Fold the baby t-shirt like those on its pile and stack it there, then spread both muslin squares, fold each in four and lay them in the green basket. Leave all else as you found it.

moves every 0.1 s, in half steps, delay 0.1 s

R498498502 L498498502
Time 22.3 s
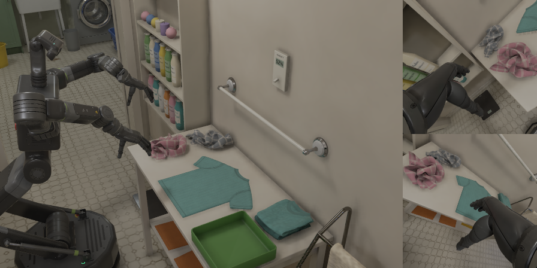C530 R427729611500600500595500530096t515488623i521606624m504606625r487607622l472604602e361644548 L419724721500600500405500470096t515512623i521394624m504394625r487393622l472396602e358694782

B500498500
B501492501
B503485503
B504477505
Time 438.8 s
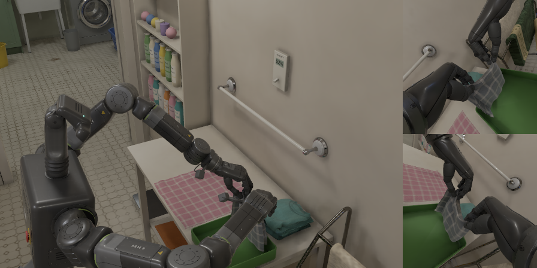C530 R541727513501596527535474590000t515538626i521551626m504552627r488547621l472549609e490681413 L530727536526597496405526515000t518454621i521439626m504442625r487447622l472446609e432644564

R520498512 L520498512e513518505
R525504517498500502500 L525502515502500502500e516530522
R521508515496500501500 L521510515501500504500e521542535
R511514508 L510516510e516536530
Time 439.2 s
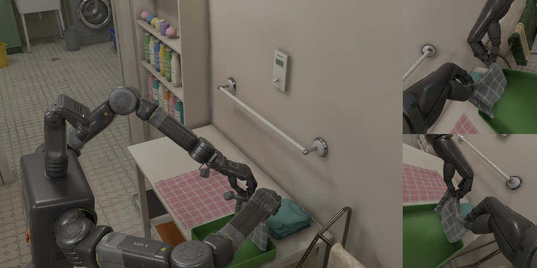C530 R546728515500597526535476591000t515538626i521551626m504552627r488547621l472549609e492682419 L535728538524597496404524515000t518454621i521439626m504442625r487447622l472446609e435649568

R500516502 L499518504e510520512
R483520492498500500500 L483522492502500502500e506510501
R472524486 L470526486e505508503
R461532484496500501500 L459534481501500504500e501514523
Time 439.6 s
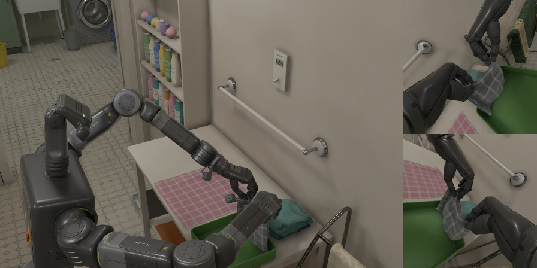C530 R545732515500597525535477591000t515538626i521551626m504552627r488547621l472549609e492683418 L534732538523597497404523515000t518454621i521439626m504442625r487447622l472446609e436651570

R455536480495500503500 L453538480501500504500e504528542
R447542479493500503500 L447544479501500506500e506540548
R446548476491500502500 L446548476500500508500e508550549
R444550476491500502500 L444552474500500510500e509556545
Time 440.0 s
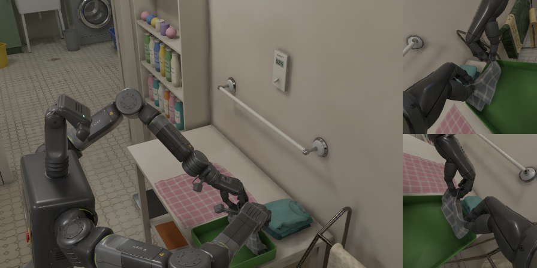C530 R535741510499598521535481592000t515538626i521551626m504552627r488547621l472549609e490683413 L524741533519598497403519515000t518454621i521439626m504442625r487447622l472446609e436656577

R444550476491500504500 L444554474502500511500e509558537
R446552476491500504500 L448554477502500509500e510560531
R449552479489500504500 L452552478502500509500e511568527
R455550480489500504500 L455552480502500511500e510570522
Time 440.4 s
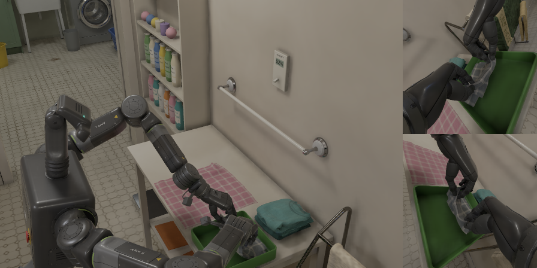C530 R524752505496599515536487592000t515538626i521551626m504552627r488547621l472549609e487684408 L513752528512599498402513515000t518454621i521439626m504442625r487447622l472446609e438668585

R461546484491498504500e497514493 L461548482502500511500e509568516
R468540485493498503500e498524491 L468540485500500508500
R474532488493500503500e498520491 L476532489
R481520494e499510496 L483522494500500502500
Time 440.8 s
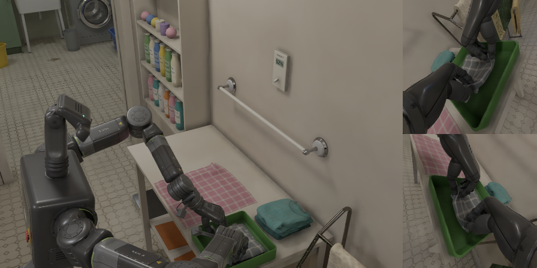C530 R517762501494599509536494593000t515538626i521551626m504552627r488547621l472549609e486687406 L506762524506600499401506515000t518454621i521439626m504442625r487447622l472446609e440681589

R488514498e502506502 L486516497
R494506499
hold
hold
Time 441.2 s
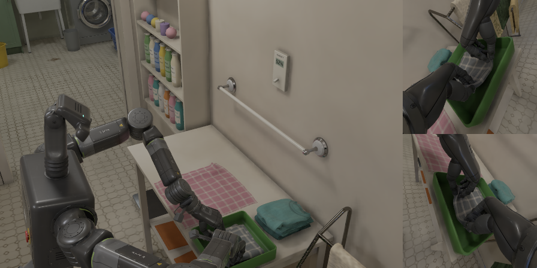C530 R515764501494599508536495593000t515538626i521551626m504552627r488547621l472549609e486687406 L504764523505600499401506515000t518454621i521439626m504442625r487447622l472446609e440683589

hold
R498502500498500500500 L498502502502500502500e502510498
R498504500496500501500t504536483 L498504502501500504500e502516502
Rt502526488i498487494m501493495r499504501l499504501 Lt500488494i499514495m501506497r500498500l500497500
Rt501507496i500501499m500505498r499510501l499510501 Lt498504501i500504498m501499499r500493500l501494500
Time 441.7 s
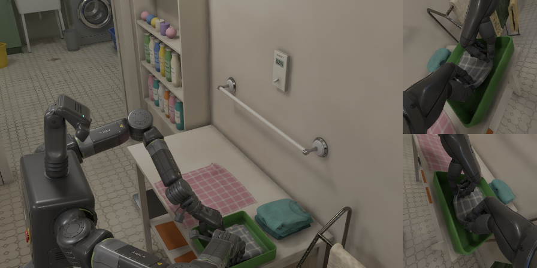C530 R515765501493600507536496593000t515538626i521551626m504552627r488547621l472549609e487687407 L504765523504600499401504515000t518454621i521439626m504442625r487447622l472446609e440684589

Rt500493499i500510499m500513500r500514501l500516501 Lt497515503i500497499m500495500r501490500l500489500
Rt500489500i501509499m500511499r501509499l500512500 Lt497516503i500496500m500494500l500491500
Rt499487500i500511499r501508499l501505499 Lt498514502i500495501r500495500l500494500
Rt500495500i500505500m500501499r500505500l501503499 Lt499505500i500498500
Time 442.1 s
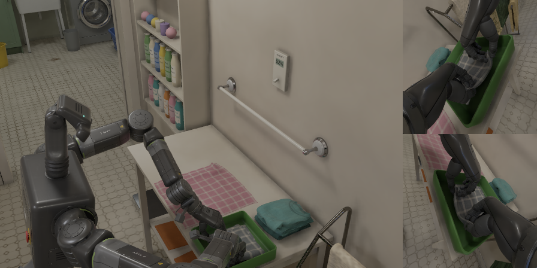C530 R515765500493600506536497593013t515534624i521560625m504563626r487560622l472564610e487688407 L504766523503600499401503515013t516466624i521438625m504437625r488437622l472435609e440685589

Ri500501500 Lt500501500
hold
R496494501498500500500 L498494500500500502500
R494490501 L496492499501500504500
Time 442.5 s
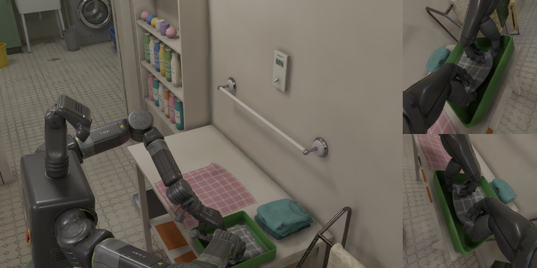C530 R515765500493600506536497593021t515529624i521564625m504564625r488565622l472567609e487687407 L504765523503600499401503515021t515471624i521436625m504436625r487435622l472433609e440685589

R492484498496500501500 L493484496
R490476498496500501500 L491476496501500504500
R492466498 L492464498
R494458501 L494458501
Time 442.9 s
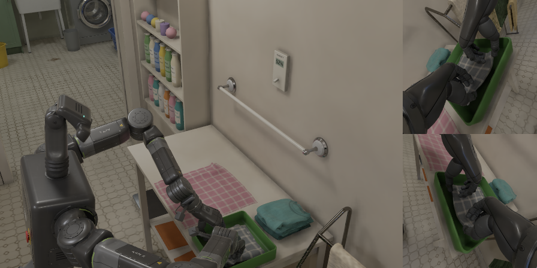C530 R514762500492600504536499593021t515529624i521564625m504564625r488565622l472567609e486686406 L503762523500600500401500515020t515471624i521436625m504436625r487435622l472433609e440681589

R499448504 L499448504
R502440509e498476502 L503442507e489464504
R505438513 L507436516e487460505
R508436520 L508436520e484462509
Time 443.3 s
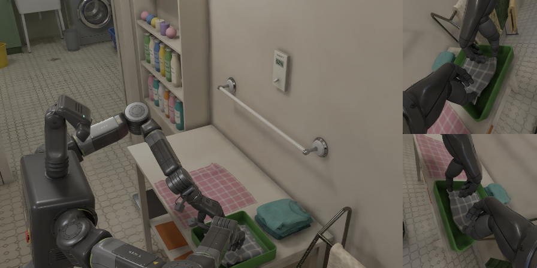C530 R514753501492600504536499593021t515529624i521564625m504564625r488565622l472567609e485683405 L503753523500600500401500515020t515471624i521436625m504436625r487435622l472433609e438676590

R511444527 L511444527e483472515
R510454531 L510454529e485482515
R504474521 L504474519e489492512
R500486508500500500500 L500488508e495492503
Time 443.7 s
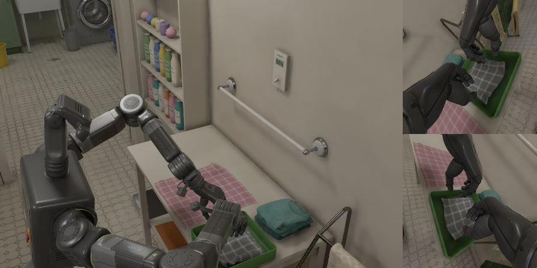C530 R517742505492600504536499593021t515529624i521564625m504564625r488565622l472567609e487678409 L506742528500600500401500515020t515471624i521436625m504436625r487435622l472433609e435670592

Le500500500
hold
hold
hold
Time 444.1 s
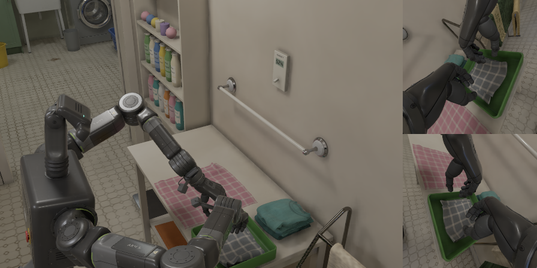C530 R517740506492600504536499593021t515529624i521564625m504564625r488565622l472567609e487677410 L506740529500600500401500515020t515471624i521436625m504436625r487435622l472433609e434669593

hold
R498498502
R497498504 L495498503
hold
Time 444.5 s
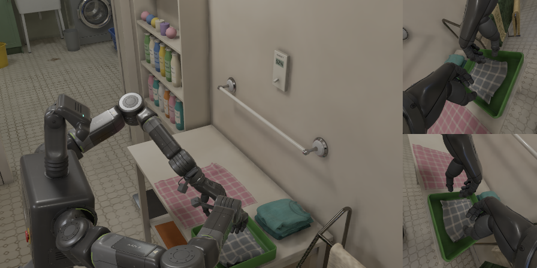C530 R517741506492600504536499593021t515529624i521564625m504564625r488565622l472567609e487677410 L506741529500600500401500515020t515471624i521436625m504436625r487435622l472433609e434669593

L497498504
hold
hold
hold
R491498504498502500500t500499500i500501500m500501500r500501500l500501500 L505498527498496498500t500501500i500499500m500499500r500499500l500499500
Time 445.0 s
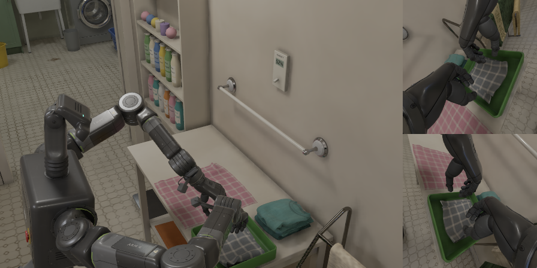C530 R517741507492600504536499593021t515529624i521564625m504564625r488565622l472567609e487677410 L506741530500600500401500515020t515471624i521436625m504436625r487435622l472433609e434669593

R483496511498506500500i500502500m500502500r500502500l500502500 L511498555499490496500i500498500m500498500r500498500l500498500
R477496520498508498500 L516498573499486494500
R475498523500508498500t500498500i500502500m500502500r500502500l500502500 L516498569499488494500t500502500i500498500m500498500r500498500l500498500e483502525
R472498527500508498500 L521498566499488496500
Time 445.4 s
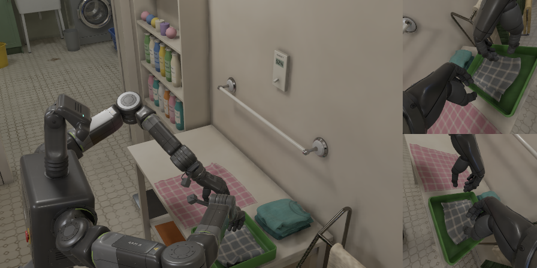C530 R513741510493600503540500592024t515528624i521566625m504566625r487567622l472569609e488676412 L509741542503600500400503507024t515472624i521434625m504433625r487433622l472431609e430670599

R472498529500510498500t500498500i500502500m500502500r500502500l500502500 L526496563501486496500t500502500i500498500m500498500r500498500l500498500
R468498538498512498500 L532498562500484498500m500499500
R459500549496516497500t500498500r500502500l500502500 L538502563500484498500t500502500m500499500l500498500
R452502562496518497500i500501500m500501500l500501500e521474568 L544508564500484500500i500499500m500499500r500499500e507516497
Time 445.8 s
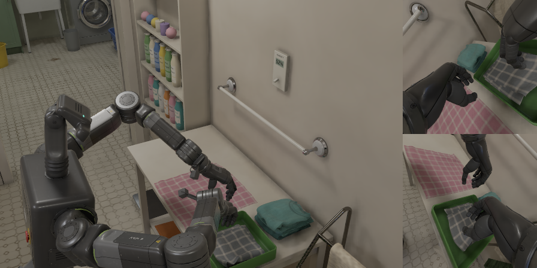C530 R508741516494600503547500588027t515526624i521568625m504568625r487569622l472571609e489674416 L515741553505600500400505498027t515474624i521432625m504432625r487431622l472430609e429672601

R449504569498520498500t500498500i500501500m500501500l500501500e522478580 L548510565500484500500i500499500r500499500e514520491
R448508573498520498500i500501500m500501500e522486590 L549514561500484500500i500499500m500499500l500499500e517524487
R448510571499520496500i500502500m500502500r500501500l500502500e521492596 L547516559500482500500t500502500i500498500m500498500r500498500l500498500e520526484
R452510566499520496500t500499500m500501500e515494595 L543518550500482500500i500499500l500499500
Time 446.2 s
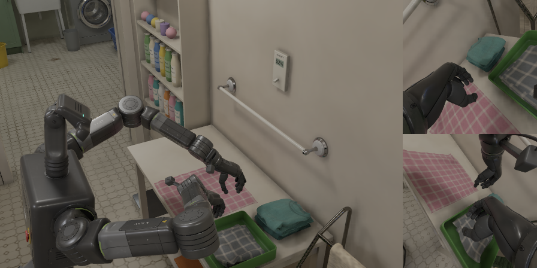C530 R498742530497600502558501581030t515524624i521569625m504569625r487570622l472572609e494669432 L526744566504600500401504486030t515475624i521431625m504431625r487430622l472428609e431676600

R458510557498520498500i500501500l500501500 L539516541502484500500m500499500
R466514546498516500500 L534518534502488500500
R473516539500512498500 L531516527500492500500
R475524532500510498500 L528524522500494502500
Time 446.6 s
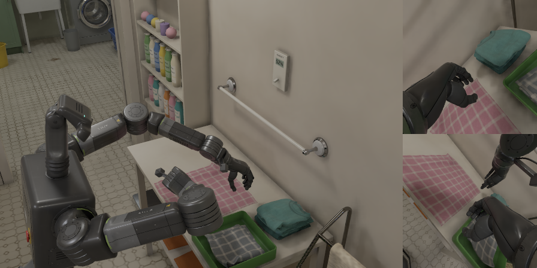C530 R490746542499600501569500573032t515524624i521571625m504570625r487571622l472573609e496669453 L535749576503600501403503476032t514477624i521430625m504429625r487429622l472427609e436683595

R477530530500510500500 L526526522500494502500
R480534527498510500500 L523526519500494502500
R483538523498510498500 L521528517500494502500
R486542518500510498500e499526543 L516530511500494500500
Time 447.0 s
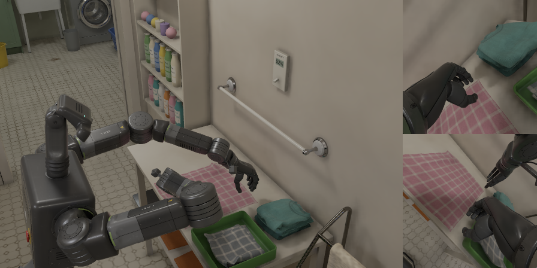C530 R486752547499600500573500568032t515524624i521571625m504570625r487571622l472573609e497673461 L539754579501600500404501472032t514477624i521430625m504429625r487429622l472427609e439688592

R489542514500508500500e499526536 L512532509500494500500
R492526507500506500500 L505518505500496500500
L500506500
hold
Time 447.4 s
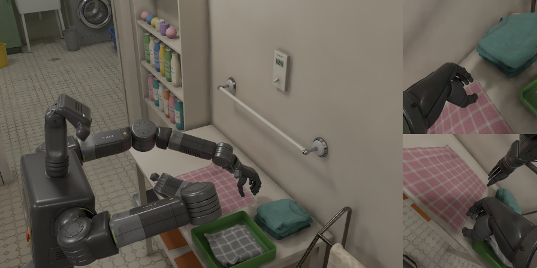C530 R485759550500600500577500564032t515524624i521571625m504570625r487571622l472573609e496678468 L542760581500600500405500469032t514477624i521430625m504429625r487429622l472427609e442694587

hold
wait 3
R500498498
hold
L498496500
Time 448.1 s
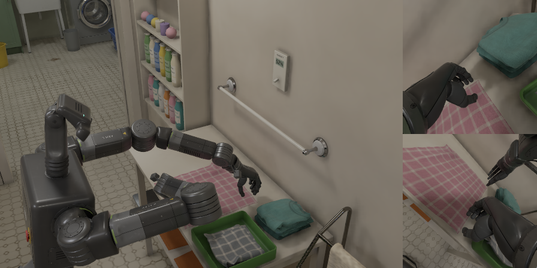C530 R485759550500600500577500564032t515524624i521571625m504570625r487571622l472573609e496678468 L542759581500600500405500469032t514477624i521430625m504429625r487429622l472427609e442694587

hold
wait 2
R500512500500506498500 L499510496500492498500
R500526500500510498500 L503524495500486498500
R500534500500514498500 L503534495502484498500
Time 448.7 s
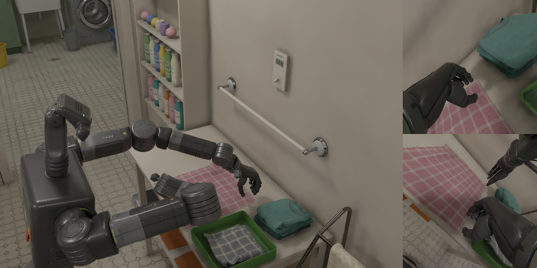C530 R485760550500600500578499563032t515524624i521571625m504570625r487571622l472573609e496678468 L542760581501600500406501467032t514477624i521430625m504429625r487429622l472427609e442694586

R500532500503514496500 L503532495502484498500
R498524500 L501522496
R498514500 L498514498500496498500
R500508500 L498508500
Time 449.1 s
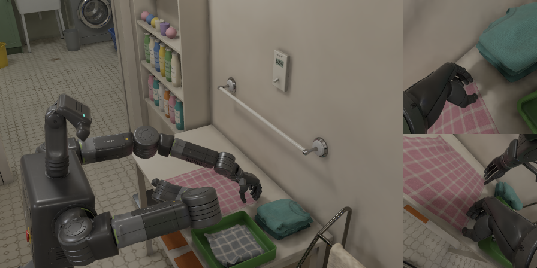C530 R485767550502600501583498556032t515524624i521571625m504570625r487571622l472573609e497684472 L543767580501600501409502458032t514477624i521430625m504429625r487429622l472427609e444698581

R498508500t500502500i500498500m500497500r500498500l500497500 L496508499t501497500i500502500m500503500r500503500l500502500
R500504500t500503500i500499500m500499500r500495500l500494500 L496504499t501496500i500501500m500501500
R502500502t501512498i500495499m500497499r500495500e499496504 L494500499t501490498i500504499m500502499r500505500l500505500
R504500503t502523493i500489497m500495498r500496500 L493498496t500496500i500504500m500504500
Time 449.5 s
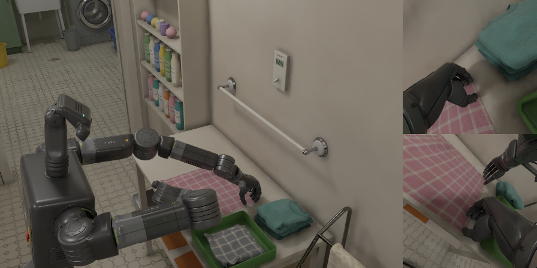C530 R486769550502600502583498556029t515526624i521569625m504569625r487567622l472569609e497685472 L543769580502600501410502457028t515474624i521431625m504431625r487431622l472429609e444699581

R504498503t503528490i499485496m501492498r500497500l500498500 L493498496t500493498i500504499m500503499r500504500l500504500
Ri499488496m501493498r500497500l500497500 L492496498t502483495i500509498m500505499r500504500l500503500
R502496502t501508497i500494498m500495499r500497500l500496500 L492498498t503473489i499514495m500508497l500504500
R504498503t498482507i501506503m499503502r500497500 L492496498i499512496m500507498r500502500
